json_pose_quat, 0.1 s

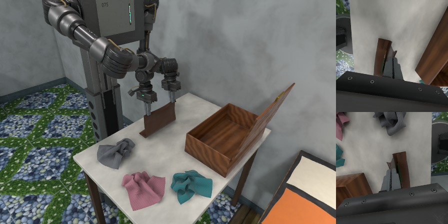R 387 -34 158, 17 -7 -98, -99 -2 -17, 2. L 387 156 157, 17 0 -99, 99 1 17, 2. Base. Camera 1098 -664 822, -55 61 -57, 72 69 4
{"right": {"position": [0.387, -0.034, 0.158], "rotation": [0.036, -0.708, 0.700, -0.086], "gripper": 0.002}, "left": {"position": [0.387, 0.156, 0.157], "rotation": [0.061, 0.701, 0.708, 0.059], "gripper": 0.002}, "base": [0.000, 0.000, 0.000]}

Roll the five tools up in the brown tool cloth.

{"right": {"rotation": [0.035, -0.709, 0.700, -0.086], "gripper": 0.005}, "left": {"gripper": 0.000}, "base": [0.000, 0.000, 0.001]}
